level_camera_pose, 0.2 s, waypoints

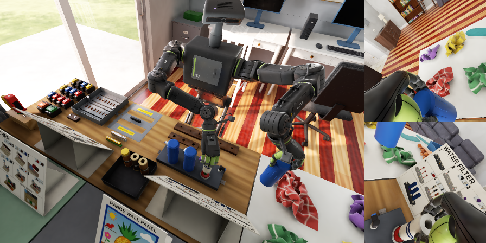R 165 712 451, -1 100 -1, 14 -1 -99, 33, tips 16 22 124, 21 69 125, 3 70 126, -12 63 122, -28 65 109. L 388 566 340, -1 100 1, -99 -1 10, 51, tips 15 -14 124, 21 -79 125, 4 -81 125, -12 -74 121, -28 -76 109. Base. Camera 891, 4 72 69, 100 -5 0
R541678363499600499514499401033t500500500i500500500m500500500r500500500l500500500 L597642335499600501401499510051t500500500i500500500m500500500r500500500l500500500 B500500500

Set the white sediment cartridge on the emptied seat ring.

R541686363499600498514499401018t502525493i499485496m501489496 L597641335499600501401499510036t502461488i499522495m501513497r500504499
